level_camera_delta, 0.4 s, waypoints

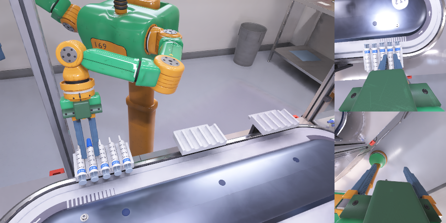R -479 340 617, 0 100 0, -91 0 41, 80. L -148 447 364, 12 93 -35, -94 -1 -35, 17. Camera 744, 5 65 76, 100 -8 0

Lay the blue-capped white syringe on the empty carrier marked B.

R500500500500500500500 L501519503500501500500
